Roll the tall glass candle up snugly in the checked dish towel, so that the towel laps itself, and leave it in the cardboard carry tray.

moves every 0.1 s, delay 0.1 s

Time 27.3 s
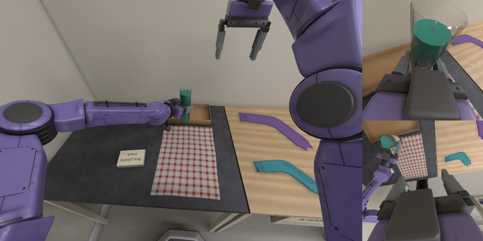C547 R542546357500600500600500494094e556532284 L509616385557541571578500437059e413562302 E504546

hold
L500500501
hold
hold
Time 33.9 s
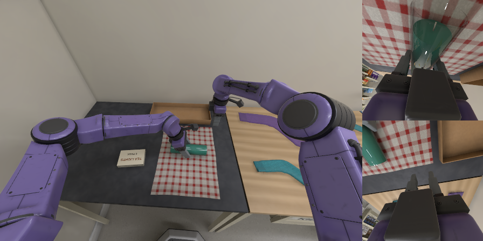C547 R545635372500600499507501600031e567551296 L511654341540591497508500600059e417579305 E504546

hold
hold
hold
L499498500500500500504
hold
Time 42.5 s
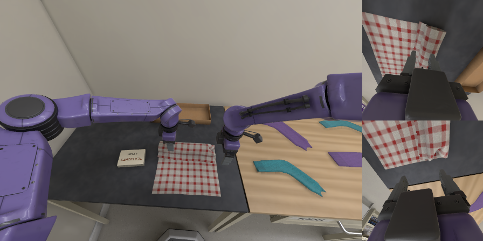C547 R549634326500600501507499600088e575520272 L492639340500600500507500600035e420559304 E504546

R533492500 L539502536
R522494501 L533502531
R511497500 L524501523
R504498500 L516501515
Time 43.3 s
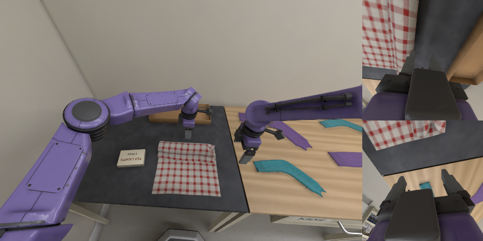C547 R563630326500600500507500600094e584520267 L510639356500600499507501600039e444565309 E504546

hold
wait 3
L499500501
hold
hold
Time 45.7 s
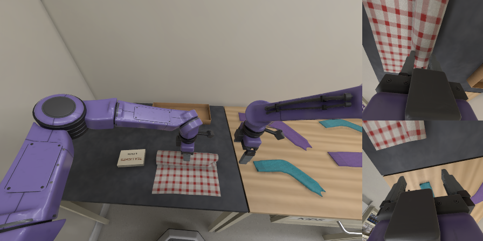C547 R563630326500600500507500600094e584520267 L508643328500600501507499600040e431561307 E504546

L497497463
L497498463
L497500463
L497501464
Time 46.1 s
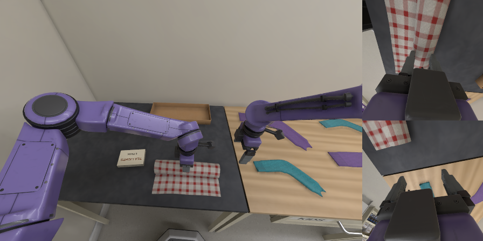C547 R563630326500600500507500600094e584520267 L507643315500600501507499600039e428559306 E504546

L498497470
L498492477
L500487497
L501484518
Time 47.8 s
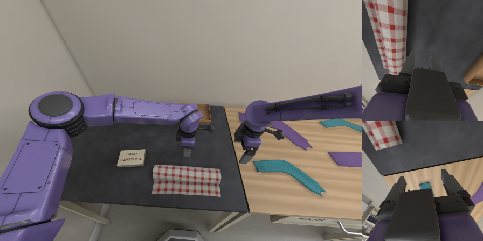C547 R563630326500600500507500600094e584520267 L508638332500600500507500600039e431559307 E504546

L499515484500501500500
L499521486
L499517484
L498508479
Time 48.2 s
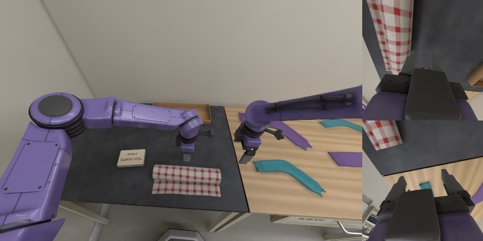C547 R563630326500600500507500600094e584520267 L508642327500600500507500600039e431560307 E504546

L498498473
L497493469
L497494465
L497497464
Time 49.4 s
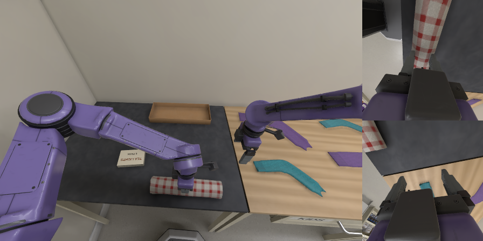C547 R563630326500600500507500600094e584520267 L506643295500600500507499600039e428558306 E504546

L499485481499500497500
L500483492499500492512
L501487501499500486500
L501493505498500481512
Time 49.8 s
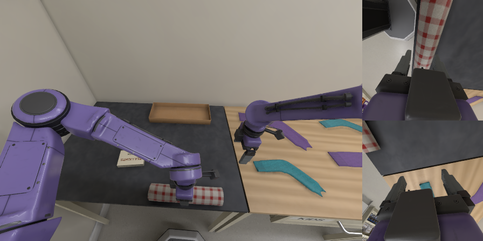C547 R563630326500600500507500600094e584520267 L505639288504600500508500600058e425557305 E504546

L501498506498500478500
L502499506498500477512
L502499507498500477500
L502499507498500478509
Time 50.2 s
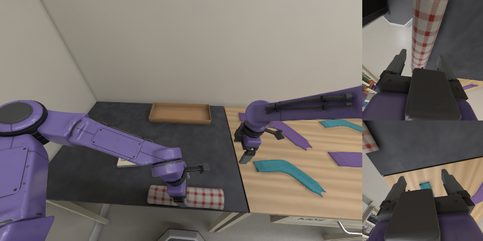C547 R563630326500600500507500600094e584520267 L506637290531595498507500600082e406565300 E504546

L501499507498500480500
L501499505499500482503
L501499504499500487500
L501499502499500491500
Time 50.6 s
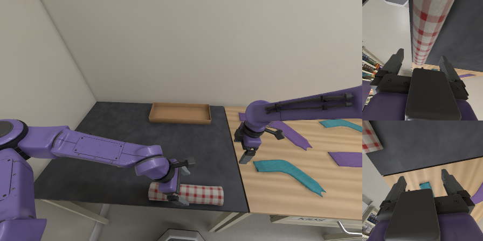C547 R563630326500600500507500600094e584520267 L506636292550586496508500600094e397572295 E504546

hold
L500500501500500498500
L500500500
L500500500
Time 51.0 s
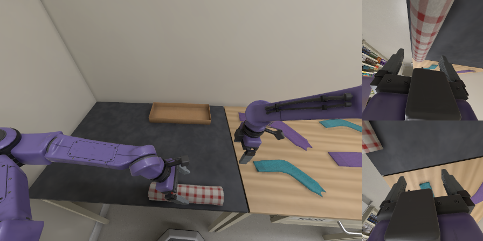C547 R563630326500600500507500600094e584520267 L506636292557582496508500600094e393574292 E504546

hold
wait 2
L500503500
L500506500
L500513500
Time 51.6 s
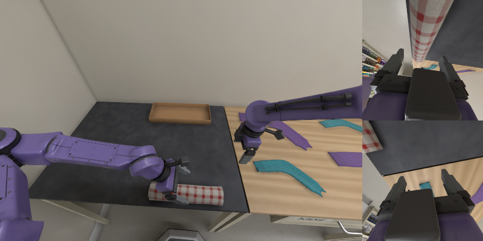C547 R563630326500600500507500600094e584520267 L506637292557582496508500600094e393574292 E504546

L500520500
L499527500
L499531500500499500500
L499531500
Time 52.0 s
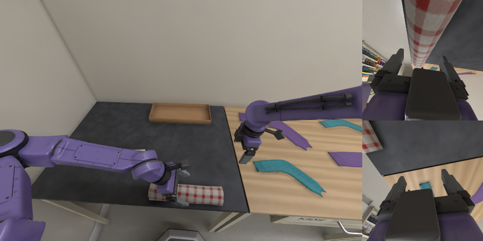C547 R563630326500600500507500600094e584520267 L506644292557582496508500600094e394577293 E504546

L500527500
L500520499
L500513500
L500507500
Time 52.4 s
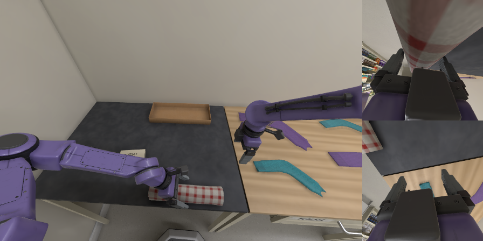C547 R563630326500600500507500600094e584520267 L506653292557582496507500600094e395581294 E504546

hold
hold
L500500500500500500460
L500500500500500500460
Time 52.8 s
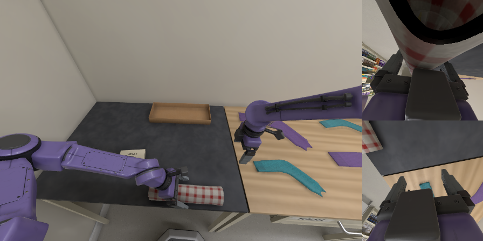C547 R563630326500600500507500600094e584520267 L506654292557582496507500600094e395582294 E504546

L500500500500500500460
L500500500500500500490
L500500500500500500490
L500500500500500500490
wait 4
L500496500
L500491500
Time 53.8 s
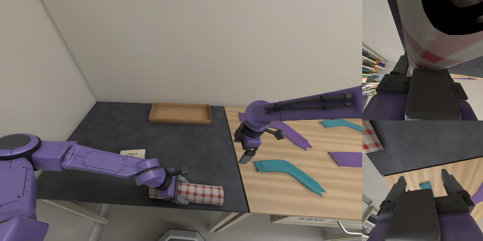C547 R563630326500600500507500600094e584520267 L506654292557582496507500600062e395582294 E504546

L500482500e496495497
L500473500
L500463499
L499456500
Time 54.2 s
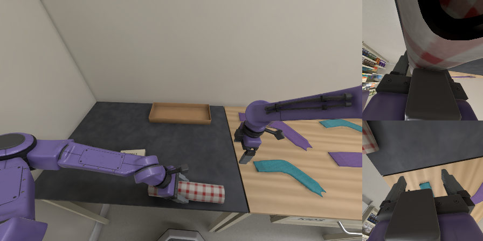C547 R563631326500600500507500600094e584520267 L506648292557582496507500600062e394581293 E504546

L499456499
L499462500
L500473499
L500482500
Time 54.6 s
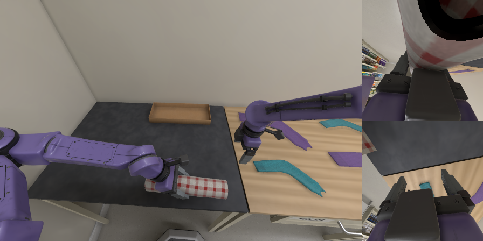C547 R563631326500600500507500600094e584520267 L506634292557582496507500600062e392574291 E504546

L500490499
hold
hold
L500499500
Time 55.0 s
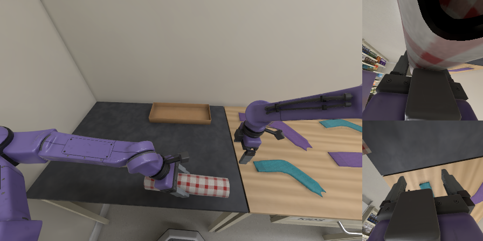C547 R563631326500600500507500600094e584520267 L506631292557582496507500600062e392572291 E504546

hold
hold
hold
B501500498
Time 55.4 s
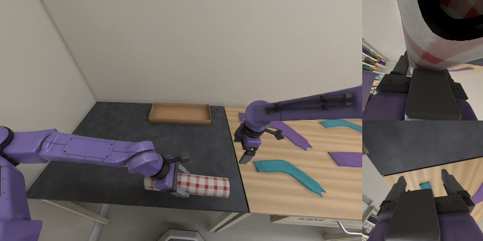C547 R563631326500600500507500600094e584520267 L506631292557582496507500600062e392572291 E504546

B502500495
B502500491
B503500489
B504500487
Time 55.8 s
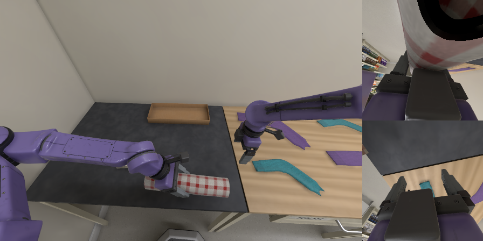C547 R563631326500600500507500600094e584520267 L506631292557582496507500600062e392572291 E504546

B505500485
B505500483
B505500482
B505500482
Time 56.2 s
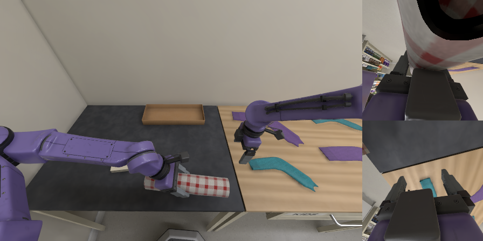C547 R563631326500600500507500600094e584520267 L506631292557582496507500600062e392572290 E504546

B505500482
B505500482
B505500483
B505500484
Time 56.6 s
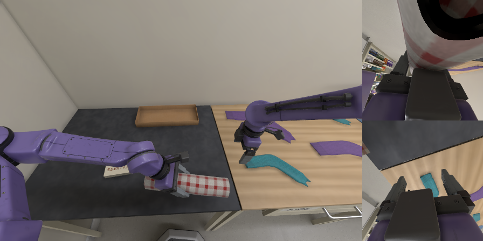C547 R563631326500600500507500600094e584520267 L506631292557582496507500600062e392572290 E504546

B505500485
B504500486
B504500488
B503500491
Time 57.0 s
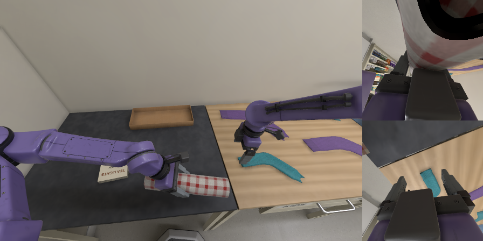C547 R563631326500600500507500600094e584520267 L506631292557582496507500600062e392572290 E504546

B502500494
B501500496
L500498499500500499500
B501500497
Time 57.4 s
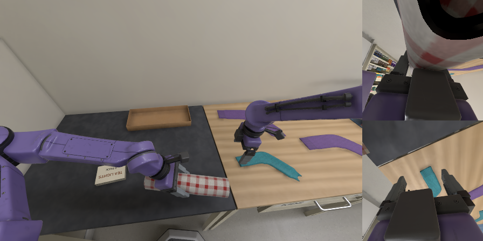C547 R563631326500600500507500600094e584520267 L506631292557582496507500600062e392572291 E504546

B502500493
B503500489
L500499500 B504500485
B505500484
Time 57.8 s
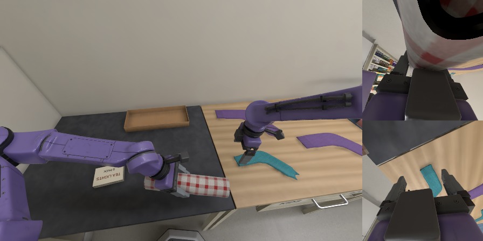C547 R563631326500600500507500600094e584520267 L506631292557582496507500600062e392572290 E504546

B505500483
B505500485
B504500487
B503500491
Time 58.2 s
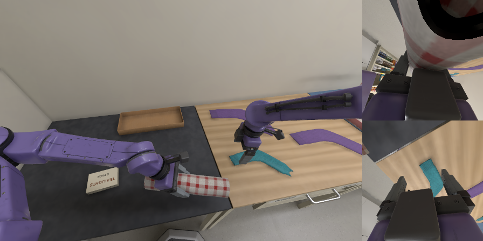C547 R563631326500600500507500600094e584520267 L506631292557582496507500600062e392572290 E504546

hold
hold
hold
L497499504 B500500500
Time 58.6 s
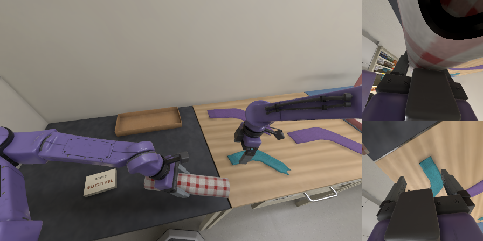C547 R563631326500600500507500600094e584520267 L506631292557582496507500600062e392572291 E504546

L493499511500499500500
L487500525500498500500
L481500536500497500500
L474501548500496500500
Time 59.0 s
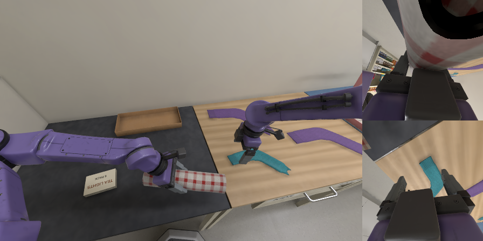C547 R563631326500600500507500600094e584520267 L504632297557582497506500600062e390573289 E504546

L470501555500495500500
L468501560500495500500
L468501561500495500500
L468501561501495500500
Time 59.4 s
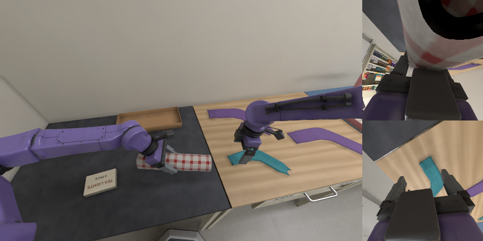C547 R563631326500600500507500600094e584520267 L492633319557582500500501600062e386574284 E504546

L467501560501495500500
L467501560501495500500
L467501560500495500500
L468501561500495500500
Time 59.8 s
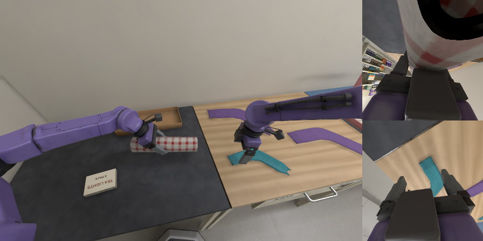C547 R563631326500600500507500600094e584520267 L482633337557582503495500600062e385574284 E504546

L468501561500495500500
L468501560501495500500
L468501560501495500500
L468501560501494500500
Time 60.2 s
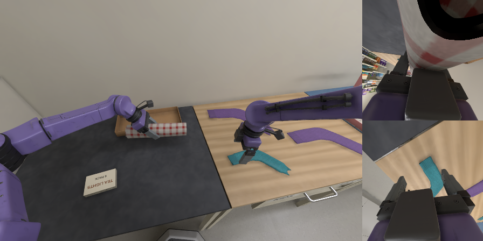C547 R563631326500600500507500600094e584520267 L471635358557582506489501599062e389575288 E504546

L468501560501494500500
L471501555501495500500
L474500548501496500500
L481499536501497500500
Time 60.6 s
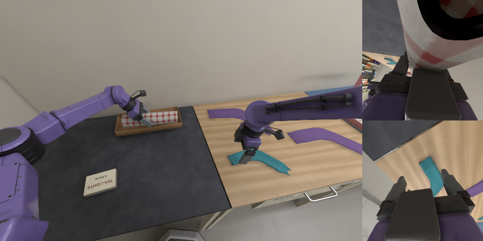C547 R563631326500600500507500600094e584520267 L461636378557582509484500599062e397577295 E504546

L487499524
L494498512
L497498504500499500500
L500498500
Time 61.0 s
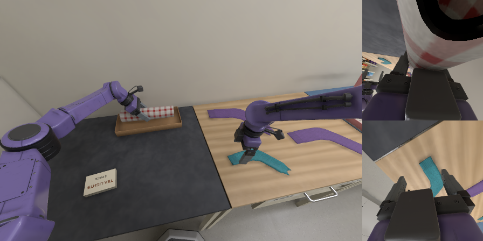C547 R563631326500600500507500600094e584520267 L456636387557582511481500598062e404579300 E504546

hold
hold
hold
hold
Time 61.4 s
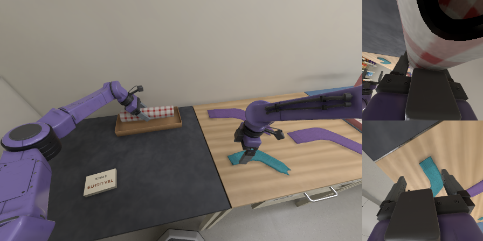C547 R563631326500600500507500600094e584520267 L456636387556582511481500598062e405579300 E504546

L500497499
L500496498
hold
hold
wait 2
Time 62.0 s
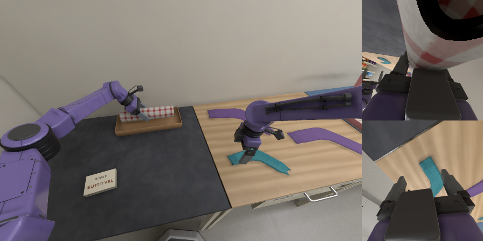C547 R563631326500600500507500600094e584520267 L456636386556582511481500598062e404578300 E504546

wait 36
L500500500
L500503500
L500509500
L499515501
L498521502
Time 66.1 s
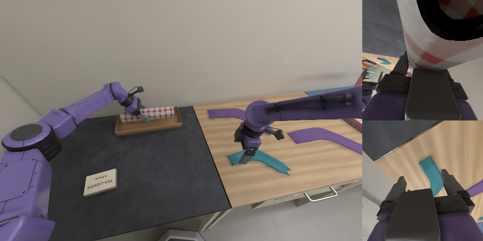C547 R563631326500600500507500600094e584520267 L456639387557582511481500598062e405580300 E504546

L498525503
L498526503
L499525504
L498520505
